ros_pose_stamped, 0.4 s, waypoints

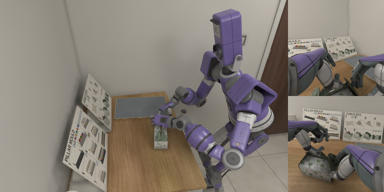R 440 -42 96, 13 46 -88, 97 -24 1, 28, tips 16 26 124, 21 71 126, 4 67 126, -13 68 122. L 503 1 140, 15 -63 -76, -90 24 -37, 16, tips 17 -24 107, 17 -68 108, 6 -44 74, -10 -40 66. Base. Camera 683 949 948, -10 -84 -54, -99 13 -3
right_pose: {position: {x: 0.4405, y: -0.0421, z: 0.0964}, orientation: {x: -0.761, y: -0.599, z: -0.199, w: 0.148}}
right_gripper: {position: 0.0284}
right_thumb: {thumb_x: 0.0155, thumb_y: 0.0260, thumb_z: 0.1242}
right_index: {index_x: 0.0209, index_y: 0.0713, index_z: 0.1263}
right_middle: {middle_x: 0.0039, middle_y: 0.0675, middle_z: 0.1256}
right_ring: {ring_x: -0.0128, ring_y: 0.0684, ring_z: 0.1220}
left_pose: {position: {x: 0.5028, y: 0.0013, z: 0.1403}, orientation: {x: 0.526, y: -0.778, z: 0.321, w: 0.122}}
left_gripper: {position: 0.0163}
left_thumb: {thumb_x: 0.0175, thumb_y: -0.0244, thumb_z: 0.1066}
left_index: {index_x: 0.0171, index_y: -0.0676, index_z: 0.1079}
left_middle: {middle_x: 0.0064, middle_y: -0.0438, middle_z: 0.0740}
left_ring: {ring_x: -0.0099, ring_y: -0.0401, ring_z: 0.0660}
base: {forward: 0.0000, left: 0.0000, turn_left: 0.000}

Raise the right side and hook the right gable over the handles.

right_pose: {position: {x: 0.4400, y: -0.0409, z: 0.0908}, orientation: {x: -0.762, y: -0.600, z: -0.191, w: 0.151}}
right_gripper: {position: 0.0255}
right_thumb: {thumb_x: 0.0155, thumb_y: 0.0254, thumb_z: 0.1241}
right_index: {index_x: 0.0203, index_y: 0.0653, index_z: 0.1248}
right_middle: {middle_x: 0.0040, middle_y: 0.0671, middle_z: 0.1252}
right_ring: {ring_x: -0.0127, ring_y: 0.0682, ring_z: 0.1221}
left_pose: {position: {x: 0.5051, y: 0.0016, z: 0.1366}, orientation: {x: 0.526, y: -0.778, z: 0.322, w: 0.120}}
left_gripper: {position: 0.0140}
left_thumb: {thumb_x: 0.0151, thumb_y: -0.0269, thumb_z: 0.1055}
left_index: {index_x: 0.0165, index_y: -0.0675, index_z: 0.1078}
left_middle: {middle_x: 0.0064, middle_y: -0.0434, middle_z: 0.0733}
left_ring: {ring_x: -0.0098, ring_y: -0.0401, ring_z: 0.0662}
